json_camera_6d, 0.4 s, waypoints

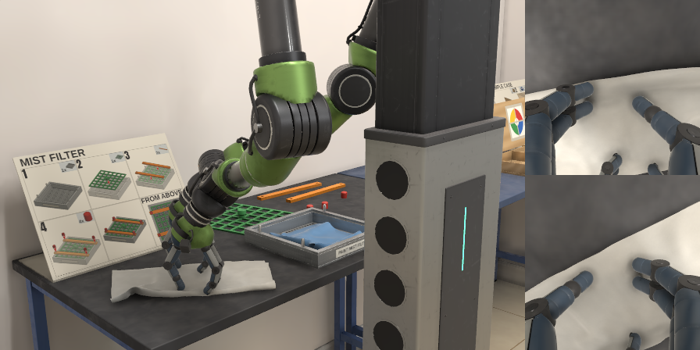R -167 204 1466, 2 97 24, 96 5 -26, 43, tips 0 -31 145, 12 30 146, -12 30 146. L -143 233 1349, 2 97 24, -98 -2 18, 43, tips 0 31 145, 12 -29 146, -12 -29 146. Base. Camera 559, -3 -97 -24
{"right": {"position": [-0.167, 0.204, 1.466], "rotation": [0.264, -0.233, 0.936, 0.964, 0.046, -0.261], "gripper": 0.043, "thumb": [0.000, -0.031, 0.145], "index": [0.012, 0.030, 0.146], "middle": [-0.012, 0.030, 0.146]}, "left": {"position": [-0.143, 0.233, 1.349], "rotation": [-0.175, 0.239, -0.955, -0.984, -0.021, 0.175], "gripper": 0.043, "thumb": [0.000, 0.031, 0.145], "index": [0.012, -0.029, 0.146], "middle": [-0.012, -0.029, 0.146]}, "base": [0.000, 0.000, 0.000]}

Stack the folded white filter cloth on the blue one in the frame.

{"right": {"position": [-0.165, 0.208, 1.467], "rotation": [0.265, -0.233, 0.936, 0.964, 0.041, -0.263], "gripper": 0.031, "thumb": [0.000, -0.024, 0.146], "index": [0.012, 0.024, 0.147], "middle": [-0.012, 0.023, 0.147]}, "left": {"position": [-0.144, 0.236, 1.349], "rotation": [-0.174, 0.237, -0.956, -0.984, -0.019, 0.174], "gripper": 0.032, "thumb": [0.000, 0.025, 0.146], "index": [0.012, -0.023, 0.147], "middle": [-0.012, -0.024, 0.147]}, "base": [0.000, 0.000, 0.000]}
